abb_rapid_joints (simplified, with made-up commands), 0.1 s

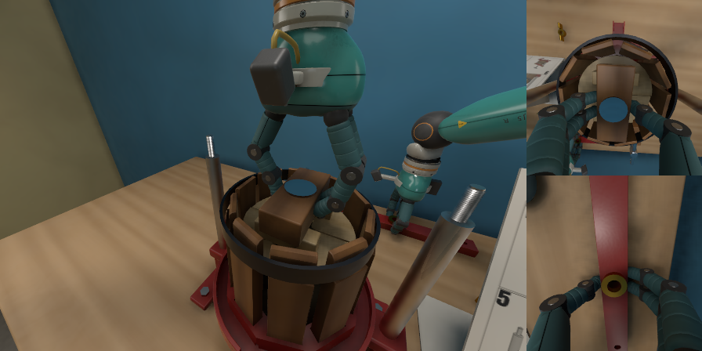R joints 72 46 -85 51 -86 63 -131, 562 -333 17, 0 0 -100, 87 -50 0, 30, tips 0 -24 145, 12 24 146, -12 23 146. L joints 93 28 -73 99 -91 88 149, 380 -41 227, -2 -2 -100, 50 86 -3, 37, tips 0 27 145, 12 -28 146, -12 -28 147. Torso joints 482. Base. Head 0 28. Camera 199 0 345, 88 0 -47, 0 -100 0
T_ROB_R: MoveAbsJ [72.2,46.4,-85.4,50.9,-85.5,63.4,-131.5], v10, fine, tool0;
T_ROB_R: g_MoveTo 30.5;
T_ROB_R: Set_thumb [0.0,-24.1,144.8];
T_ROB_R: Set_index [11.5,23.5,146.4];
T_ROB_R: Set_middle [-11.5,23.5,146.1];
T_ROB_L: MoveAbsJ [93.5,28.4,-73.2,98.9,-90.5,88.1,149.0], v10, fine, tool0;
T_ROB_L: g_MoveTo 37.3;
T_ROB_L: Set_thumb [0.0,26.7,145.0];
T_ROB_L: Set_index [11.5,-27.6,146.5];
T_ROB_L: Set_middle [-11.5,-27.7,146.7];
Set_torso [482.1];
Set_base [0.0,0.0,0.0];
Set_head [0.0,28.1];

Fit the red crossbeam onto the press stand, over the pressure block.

T_ROB_R: MoveAbsJ [72.3,46.3,-85.3,50.7,-85.5,63.5,-131.6], v10, fine, tool0;
T_ROB_R: g_MoveTo 14.5;
T_ROB_R: Set_thumb [0.0,7.1,129.7];
T_ROB_R: Set_index [11.5,-1.7,136.2];
T_ROB_R: Set_middle [-11.5,-0.8,136.9];
T_ROB_L: MoveAbsJ [93.3,28.5,-73.4,99.1,-90.7,88.0,149.0], v10, fine, tool0;
T_ROB_L: g_MoveTo 23.3;
T_ROB_L: Set_thumb [0.0,18.7,142.9];
T_ROB_L: Set_index [11.5,-19.6,144.4];
T_ROB_L: Set_middle [-11.5,-19.7,144.7];
Set_base [0.0,-0.1,0.0];
